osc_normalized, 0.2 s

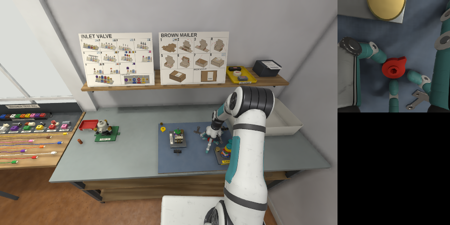R 588 -108 16, -1 0 -100, 67 74 0, 48, tips 0 -32 133, 108 -35 133, 19 26 133, -19 26 133, -112 -36 130. Base. Camera 25 188 857, 71 1 -71, 2 -100 0

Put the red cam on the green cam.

[-0.003, 0.001, -0.020, 0.000, 0.000, 0.000, 0.39, 0.000, 0.000, 0.000, 0.000, 0.000, 0.000, 0.000, 0.000, 0.000, 0.000, 0.000, 0.000, 0.000, 0.000, 0.000, 0.000, 0.000, 0.000]
